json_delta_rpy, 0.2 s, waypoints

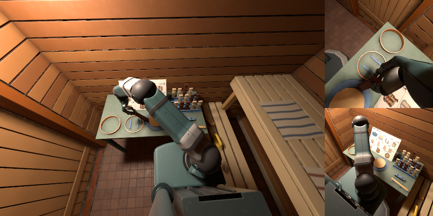R 460 369 979, -9 -65 -76, 1 76 -65, 16, tips 15 30 124, 24 60 125, 7 62 125. Base. Head -4 58. Camera 9 169 1744, 53 -4 -85, -7 -100 0

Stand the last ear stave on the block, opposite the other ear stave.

{"arm": {"position": {"x": 0.2, "y": -12.8, "z": 5.8}, "thumb": {"thumb_x": 0.0, "thumb_y": 0.1, "thumb_z": 0.0}, "index": {"index_x": 0.3, "index_y": -0.3, "index_z": 0.0}}}
